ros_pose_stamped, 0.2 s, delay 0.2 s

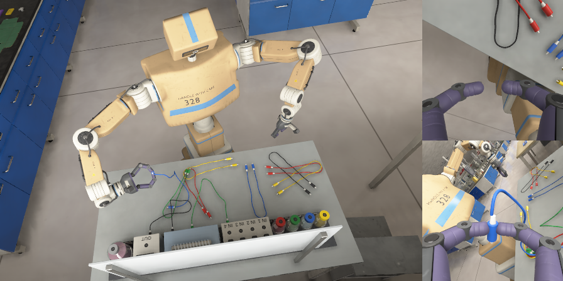R 312 -357 307, -9 99 -12, 64 -3 -76, 6, tips 0 -12 128, 0 11 129. L 337 294 172, -13 -3 -99, 24 -97 0, 21, tips 0 19 130, 0 -19 131. Base. Camera 934 -284 1312, -53 18 -83, 44 89 -9
right_pose: {position: {x: 0.3120, y: -0.3566, z: 0.3075}, orientation: {x: -0.690, y: -0.287, z: -0.196, w: 0.635}}
right_gripper: {position: 0.0059}
right_thumb: {thumb_x: 0.0000, thumb_y: -0.0115, thumb_z: 0.1282}
right_index: {index_x: 0.0000, index_y: 0.0109, index_z: 0.1293}
left_pose: {position: {x: 0.3370, y: 0.2935, z: 0.1716}, orientation: {x: 0.990, y: 0.120, z: -0.067, w: 0.008}}
left_gripper: {position: 0.0214}
left_thumb: {thumb_x: 0.0000, thumb_y: 0.0194, thumb_z: 0.1302}
left_index: {index_x: 0.0000, index_y: -0.0186, index_z: 0.1306}
base: {forward: 0.0000, left: 0.0000, turn_left: 0.000}

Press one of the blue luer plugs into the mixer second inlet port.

right_pose: {position: {x: 0.3174, y: -0.3137, z: 0.4060}, orientation: {x: -0.598, y: -0.452, z: -0.252, w: 0.612}}
right_gripper: {position: 0.0000}
right_thumb: {thumb_x: 0.0000, thumb_y: 0.0055, thumb_z: 0.1162}
right_index: {index_x: 0.0000, index_y: -0.0170, index_z: 0.1072}
left_pose: {position: {x: 0.3373, y: 0.2935, z: 0.1717}, orientation: {x: 0.990, y: 0.120, z: -0.067, w: 0.008}}
left_gripper: {position: 0.0216}
left_thumb: {thumb_x: 0.0000, thumb_y: 0.0196, thumb_z: 0.1303}
left_index: {index_x: 0.0000, index_y: -0.0189, index_z: 0.1308}
